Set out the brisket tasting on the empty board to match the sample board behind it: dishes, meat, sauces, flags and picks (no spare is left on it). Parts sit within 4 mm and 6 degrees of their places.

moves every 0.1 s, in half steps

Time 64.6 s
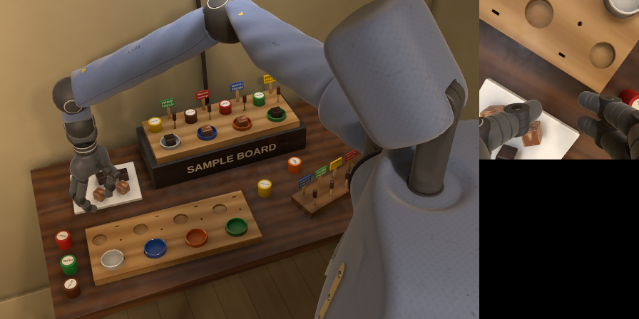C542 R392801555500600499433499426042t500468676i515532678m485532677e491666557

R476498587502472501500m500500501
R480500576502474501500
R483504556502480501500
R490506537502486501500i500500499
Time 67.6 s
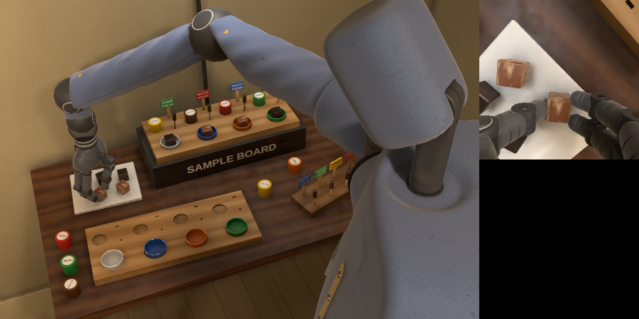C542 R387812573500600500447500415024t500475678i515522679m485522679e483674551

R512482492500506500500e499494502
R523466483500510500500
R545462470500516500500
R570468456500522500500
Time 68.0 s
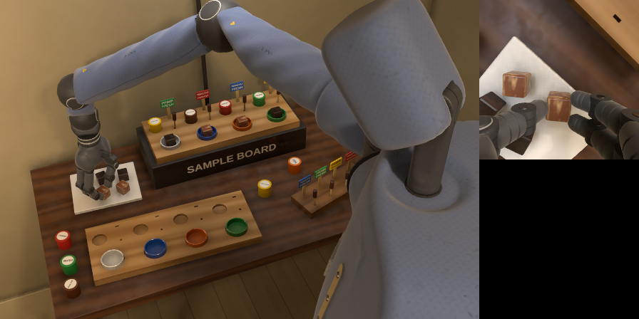C542 R392808569500600500442500419024t500475678i515522679m485522679e490669556

R586474447500524500500e576488543
R593480441498522499500e577492540
R592486438498522499500e575498534
R594490437498524499500e574502532
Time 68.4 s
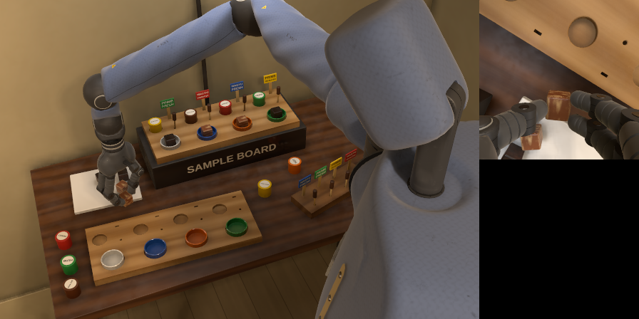C542 R411804558499600501428500430024t500475678i515522679m485522679e508666566

R594490437498524499500e575504528
R598494438498524499500e574508526
R595492440498524499500e567504521
R598494438499524497500e564504518
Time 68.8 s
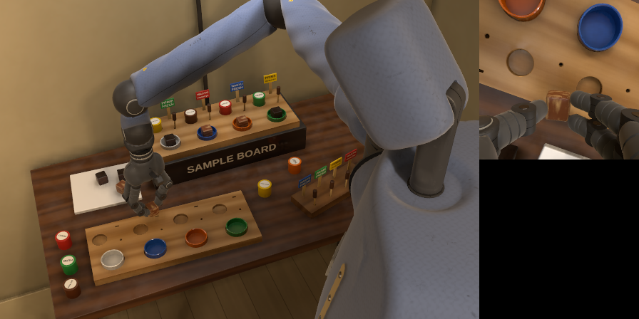C542 R432803545499600501417500444024t500475678i515522679m485522679e525666572

R594494437498522499500e563506515
R593496439498522499500e562510512
R587498445499524497500e554510510
R576500452499522497500e546506509
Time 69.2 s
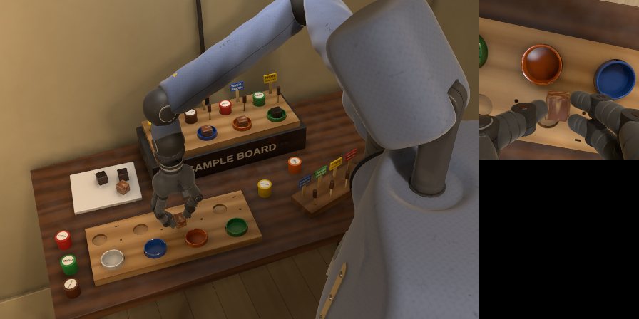C542 R452802533499600501408500460024t500475678i515522679m485522679e539667575

R558504460498518499500
R540506472498514499500
R520502486
hold
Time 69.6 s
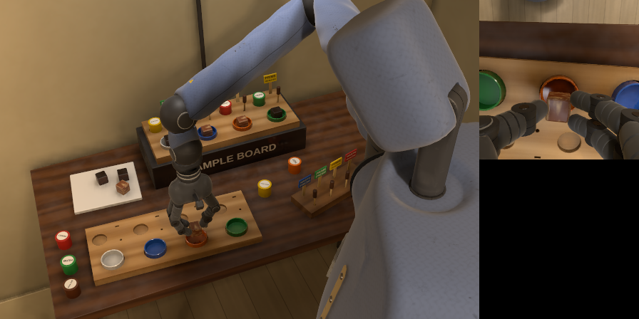C542 R461804528500600501405500469024t500475678i515522679m485522679e544668576

hold
hold
R501508496
R502520494500498500500
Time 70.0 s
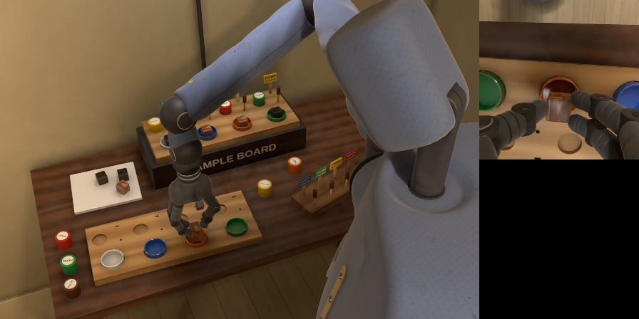C542 R461804528500600500405500469024t500475678i515522679m485522679e544669576

R502526494
R500522496
R501512496t500502499i500500499m500499499
Rt500497499i500504499m500504499
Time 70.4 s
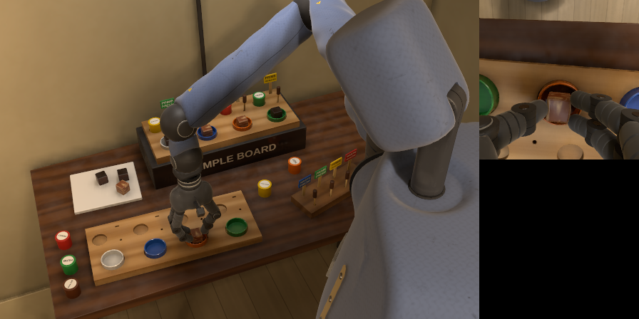C542 R461810527500600500405500468024t500475678i515522679m485522679e542671576

Rt500494499i500507499m500508499
Rt500494499i500507499m500508499
Ri500505500m500505500
Rt500498500
